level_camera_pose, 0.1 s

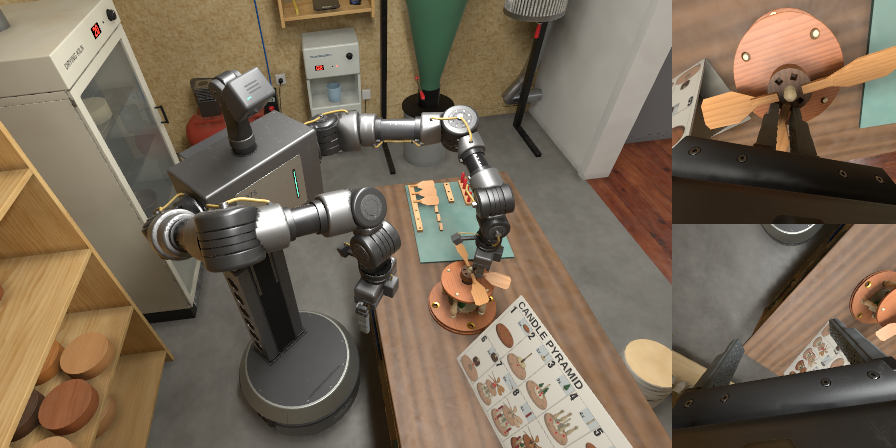R 28 798 530, 0 100 0, 48 0 87, 110. L 351 1019 784, 0 100 0, 41 0 91, 15. Base. Camera 1219, -6 71 71, 100 8 0
R507700383500600500548500587110 L588755446500600500541500591015 B500500500

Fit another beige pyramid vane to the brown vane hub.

R507699383 L588753446500600500541500591024
